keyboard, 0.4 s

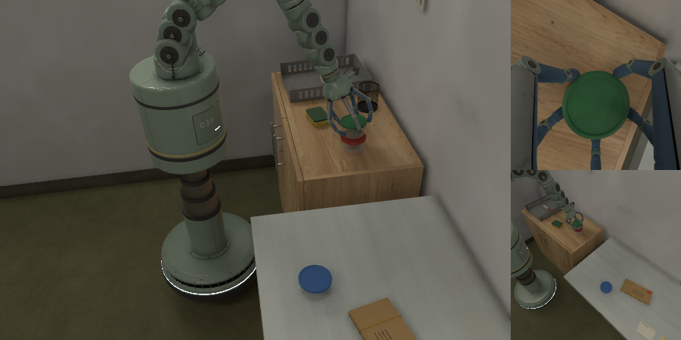R 265 901 1366, 39 92 -3, -37 13 -92, 80, tips 0 -47 191, 47 -15 191, 26 36 191, -28 38 191, -44 -14 191. Camera 1797, -5 62 79, 100 8 0

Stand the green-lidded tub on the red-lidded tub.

> d2 f8 w1 j1 x15 little 1 0 0
